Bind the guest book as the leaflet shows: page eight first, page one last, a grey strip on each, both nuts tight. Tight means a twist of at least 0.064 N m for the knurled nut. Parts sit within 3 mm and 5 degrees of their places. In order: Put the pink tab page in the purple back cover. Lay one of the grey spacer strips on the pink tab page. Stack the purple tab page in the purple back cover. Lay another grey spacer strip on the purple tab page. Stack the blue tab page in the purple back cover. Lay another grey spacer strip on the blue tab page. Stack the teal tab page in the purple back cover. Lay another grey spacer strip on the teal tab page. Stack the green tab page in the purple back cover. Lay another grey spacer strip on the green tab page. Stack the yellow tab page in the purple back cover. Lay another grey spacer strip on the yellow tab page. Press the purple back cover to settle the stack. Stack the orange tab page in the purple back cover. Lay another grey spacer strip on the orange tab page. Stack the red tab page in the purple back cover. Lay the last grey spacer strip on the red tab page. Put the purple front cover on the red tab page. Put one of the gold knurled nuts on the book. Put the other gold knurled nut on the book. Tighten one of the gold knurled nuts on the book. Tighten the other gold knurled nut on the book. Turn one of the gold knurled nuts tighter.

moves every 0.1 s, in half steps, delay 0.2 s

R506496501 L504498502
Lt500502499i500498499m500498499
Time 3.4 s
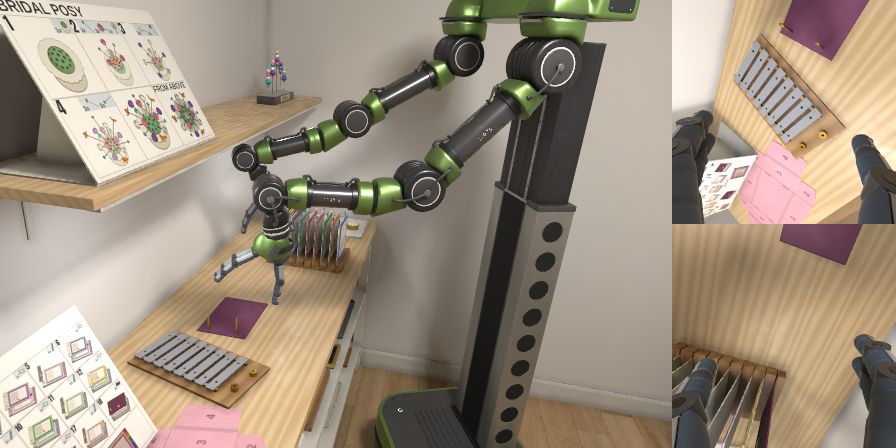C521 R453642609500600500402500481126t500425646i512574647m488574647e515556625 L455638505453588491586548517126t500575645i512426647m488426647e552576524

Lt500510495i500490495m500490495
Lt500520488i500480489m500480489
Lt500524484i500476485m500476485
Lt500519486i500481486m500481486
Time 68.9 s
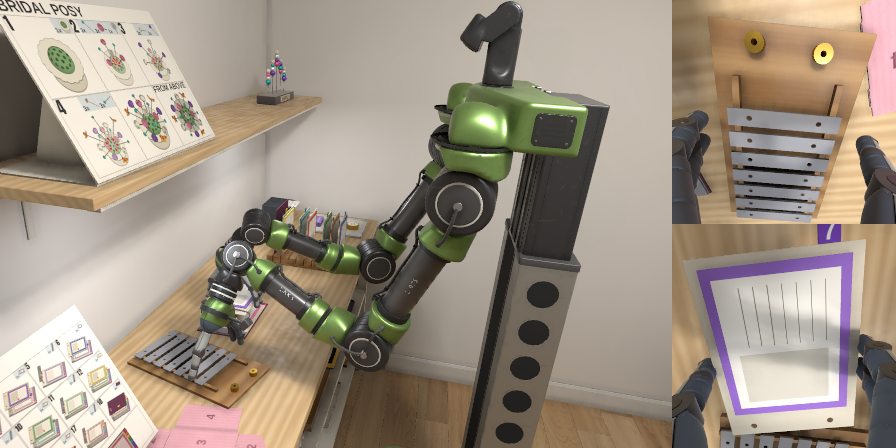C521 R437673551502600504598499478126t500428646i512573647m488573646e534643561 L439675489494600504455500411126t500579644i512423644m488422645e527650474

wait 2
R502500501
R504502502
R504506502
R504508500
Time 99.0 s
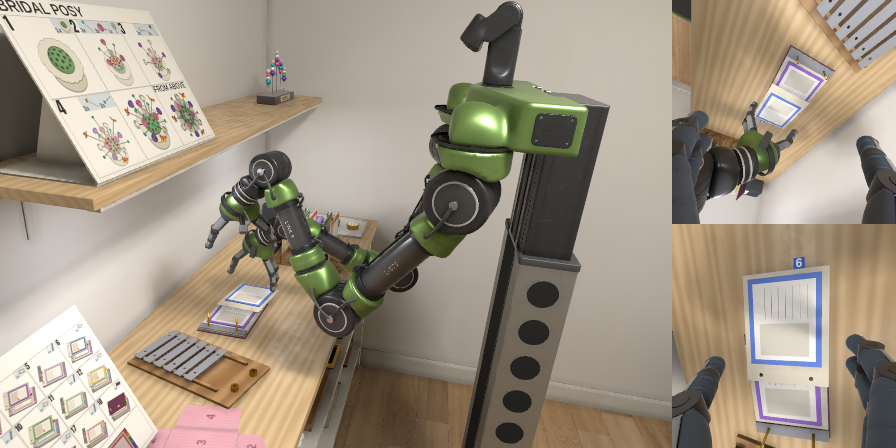C521 R446666569485597517596519479117t500433648i512567648m488568649e552651566 L447622527497593537402505479126t500579643i512423644m488423644e510638488

R471524472476498481500t500496498i500504499m500505498 L474588440486456493500
R484514483486498488500t500502500i500498500m500499500 L476588441484456492500
Rt500501500i500499500m500499500 L477588442486458493500
Rt500503501i500497501 L485562459489470495500
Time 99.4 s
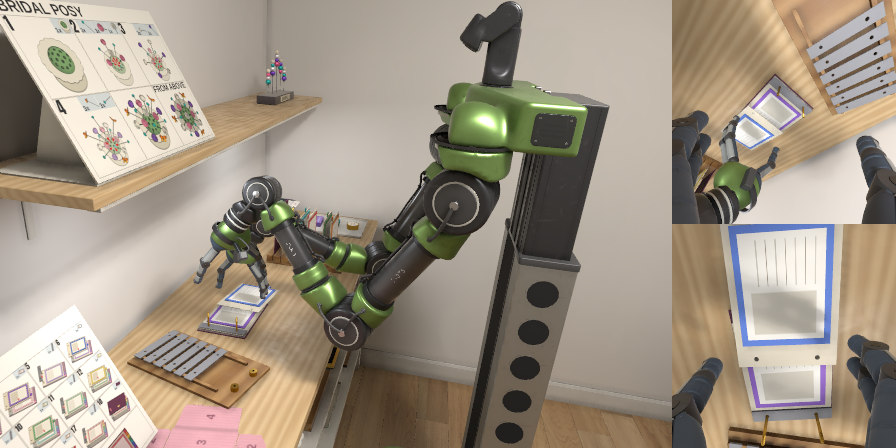C521 R440672563499600500598501479121t500430646i512569647m488570647e540646566 L442637516493596528411507454126t500579643i512423644m488423644e516643483

Rt500506501i500496501m500496501
Rt500499499i500501499m500500499 L499506493498494499500
Ri500502499 L503500499
hold
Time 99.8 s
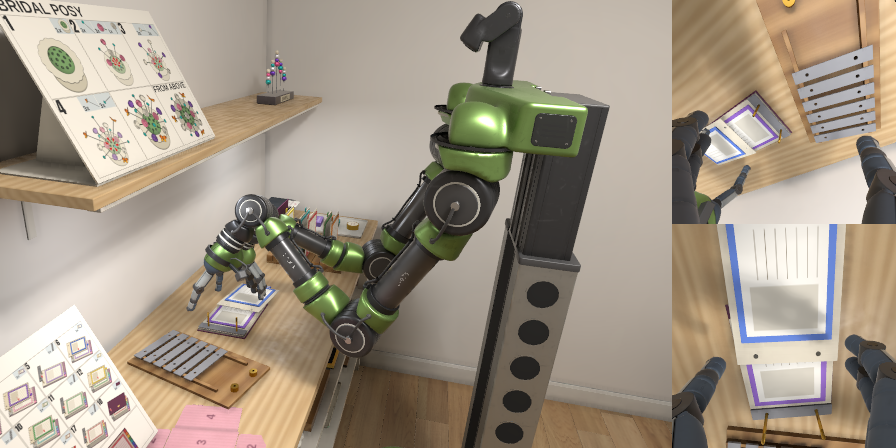C521 R440672562501600499598499479113t500435647i512565648m488566648e538645566 L439647509492597521420506440126t500579643i512423644m488423644e520646480

Rt500497500i500503500m500502500
R505502507t500490498i500510498m500510498 L499510493498494499500
R509508518500502500500t500485495i500515495m500515495 L494526481496486498500
R511512528 L488548470493476496500
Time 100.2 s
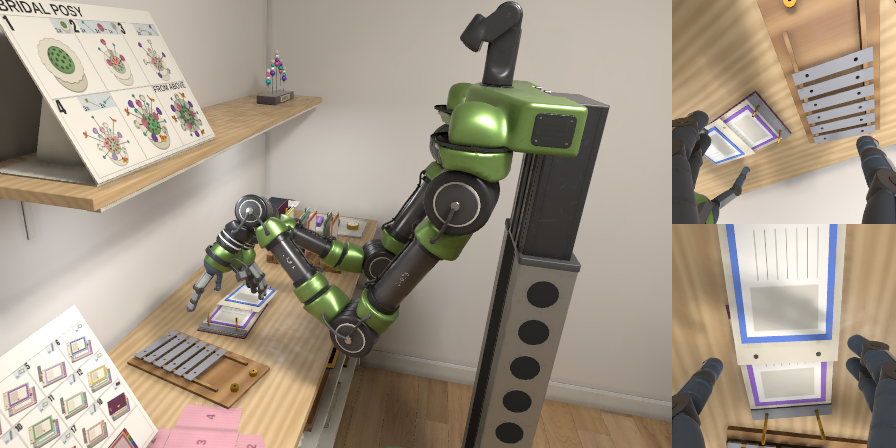C521 R440672562500600499598499479121t500431645i512568647m488568647e538645566 L439648509492597521421506440126t500579643i512423644m488423644e520646480

R513514533500504500500 L484562461489470495500
R513516533502504501500 L482572455487466494500
R514516534503504499500 L481576453487464494500
R513514533503504499500 L484576452487464494500
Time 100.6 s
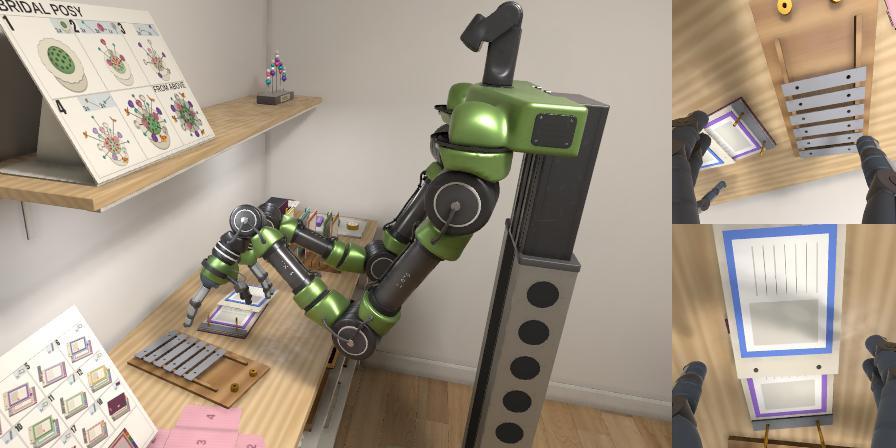C521 R441674567500600498597499478126t500417641i512582642m488582642e540646568 L437656504492598516430506429126t500579643i512423644m488423644e521646479

R513514531 L484574452488464496500
R512514530500504500500 L486564460488468496500
R512514530 L490552466490474497500
R509510522 L493532479
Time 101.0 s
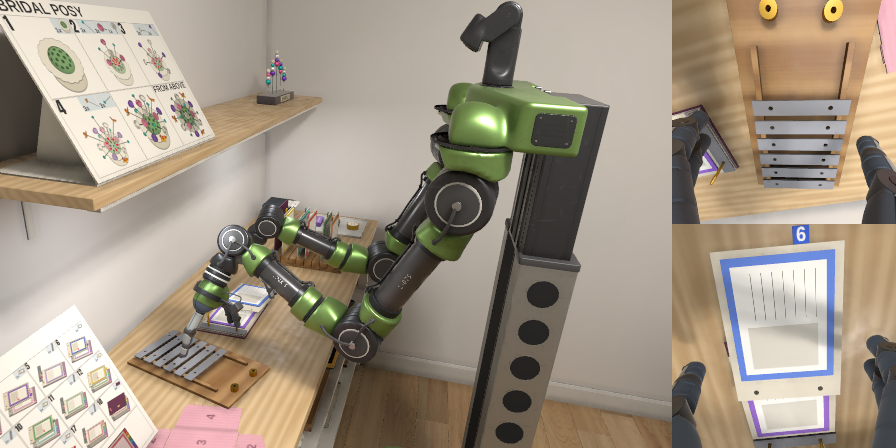C521 R443677572501600500597499476126t500417641i512582642m488582642e542647569 L434669496493600507446502416126t500579643i512423644m488423644e521647478

L497516487498492499500
hold
hold
hold
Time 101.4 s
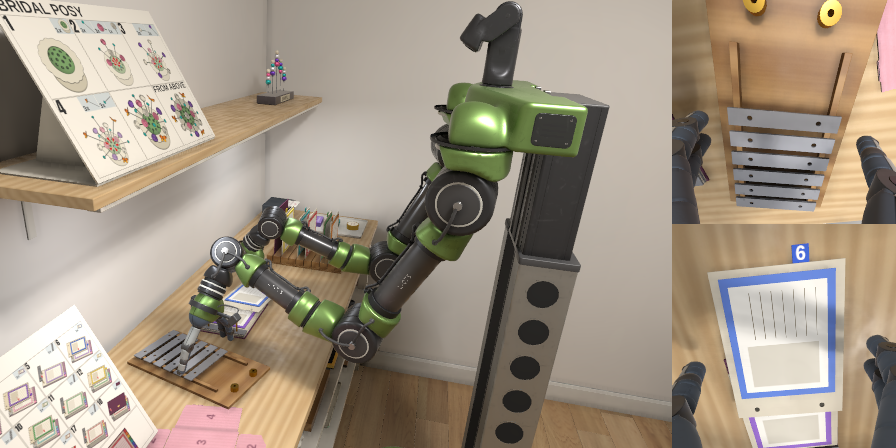C521 R444679576501600499597499475126t500417641i512582642m488582642e544648571 L432675492494600503455500411126t500579643i512423644m488423644e521647477

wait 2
R501498503 L504498502
R503498504 L503496504
hold
L502498501
hold
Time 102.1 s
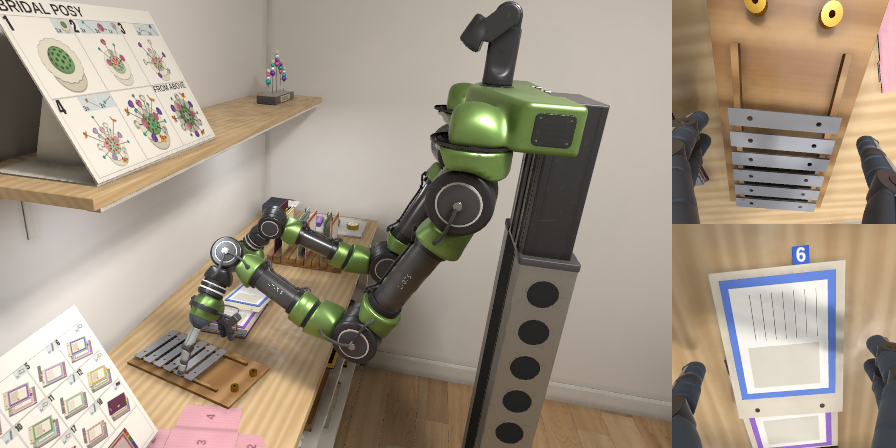C521 R444679576501600499597499475126t500417641i512582642m488582642e544648571 L433674492494600503455500411126t500579643i512423644m488423644e521647477

hold
R501514498502500501500
R500526496
R502534496
R502530496
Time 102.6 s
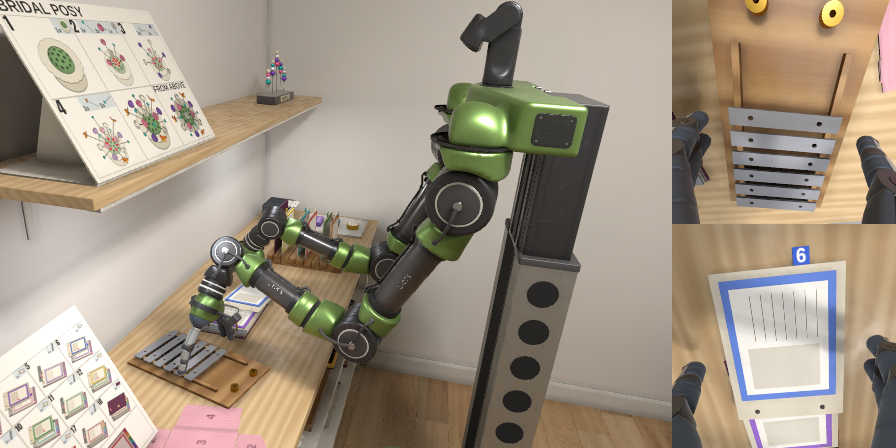C521 R444680576501600500597499475126t500417641i512582642m488582642e544648571 L433675492494600503455500411126t500579643i512423644m488423644e521647477

R503520499
hold
hold
hold
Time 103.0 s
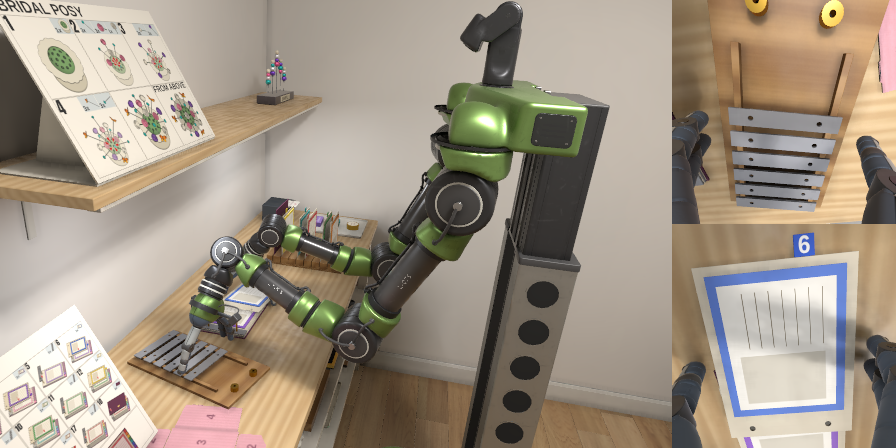C521 R444685576500600500597500475126t500417641i512582642m488582642e545649571 L433675492494600503455500411126t500579643i512423644m488423644e521647477

Rt500503502i500495503m500496502
Rt500511505i500487505m500489505
Rt500511505m500489505
Rt500510503i500490502m500491503
Rt500504502i500497501
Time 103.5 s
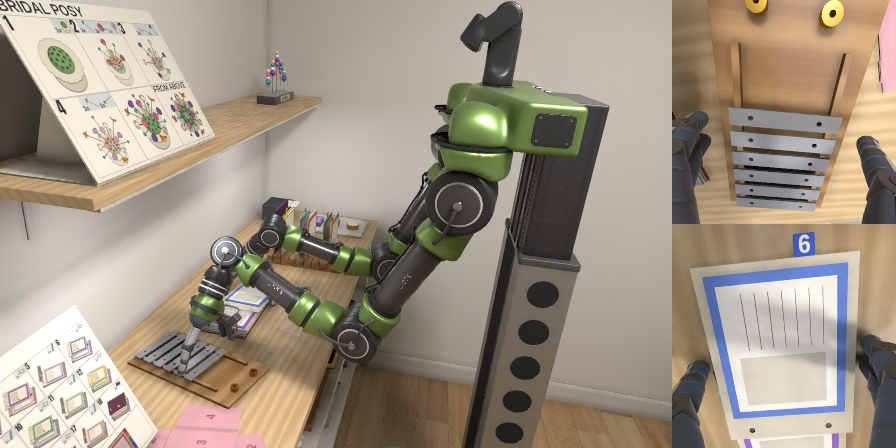C521 R444685576500600500597500475126t500423644i512575645m488576645e546649571 L433675492494600503455500411126t500579643i512423644m488423644e521647477

Rt500506503i500496502m500495502
Rt500509504i500494503m500494503
Rt500509503
Ri500493502m500494502
hold
Rt500507502
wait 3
